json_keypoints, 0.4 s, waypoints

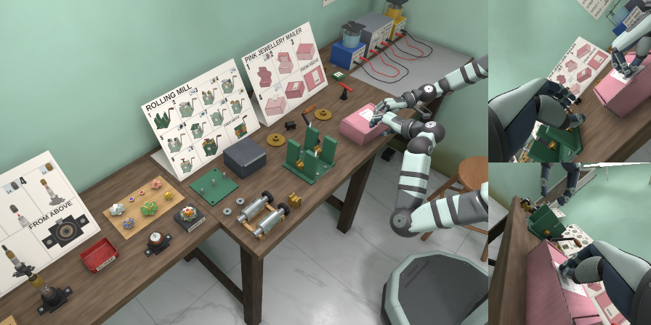R 594 -30 75, 28 51 -82, 39 71 58, 0, tips 11 38 103, 18 41 105, 3 42 106, -11 42 102. L 520 96 148, 50 -2 -87, -87 1 -50, 29, tips 13 -18 105, 18 -60 106, 3 -60 105, -11 -61 102. Base. Camera 75 1064 996, 54 -43 -72, -64 -77 -2
{"right": {"points": [560.5, -90.9, 172.6, 590.4, -37.4, 68.9, 598.3, -23.1, 80.5], "thumb": [10.6, 38.4, 102.8], "index": [18.1, 41.0, 105.1], "middle": [3.5, 42.4, 105.6], "ring": [-10.8, 42.2, 101.8]}, "left": {"points": [460.3, 97.6, 252.1, 498.9, 95.9, 135.9, 541.7, 95.6, 160.5], "thumb": [12.9, -18.4, 104.7], "index": [17.9, -60.4, 105.7], "middle": [2.9, -60.2, 105.2], "ring": [-10.9, -60.8, 102.2]}, "base": [0.0, 0.0, 0.000]}

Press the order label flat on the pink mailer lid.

{"right": {"points": [554.8, -98.5, 197.0, 581.9, -53.5, 87.5, 597.9, -27.3, 108.5], "thumb": [12.2, 21.1, 104.4], "index": [19.2, 53.6, 105.9], "middle": [3.7, 55.1, 106.1], "ring": [-10.9, 57.0, 103.0]}, "left": {"points": [460.6, 97.8, 252.1, 499.2, 96.1, 135.8, 541.9, 95.8, 160.5], "thumb": [13.1, -18.7, 104.7], "index": [17.9, -60.5, 105.7], "middle": [2.9, -60.3, 105.2]}, "base": [0.0, -0.1, 0.000]}
